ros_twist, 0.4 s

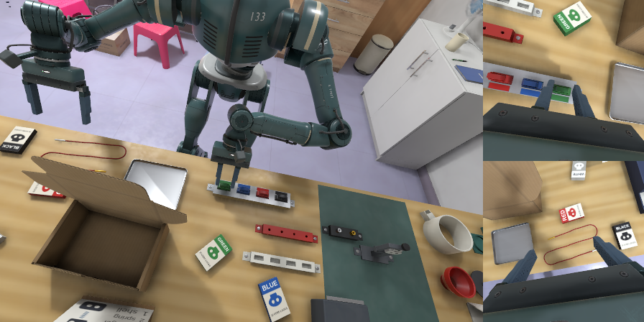R 458 -358 181, 50 4 -87, 7 -100 0, 110. L 470 91 61, 52 3 -85, 6 -100 0, 36. Base. Camera 776 89 676, -54 5 -84, -19 97 18

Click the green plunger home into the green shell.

right_twist: {linear: {x: 0.000, y: 0.000, z: 0.000}, angular: {x: 0.00, y: 0.00, z: 0.00}}
right_gripper: {position: 0.110}
left_twist: {linear: {x: -0.068, y: 0.027, z: 0.162}, angular: {x: 0.00, y: 0.00, z: 0.00}}
left_gripper: {position: 0.052}
cmd_vel: {linear: {x: 0.000, y: 0.000}, angular: {z: 0.000}}
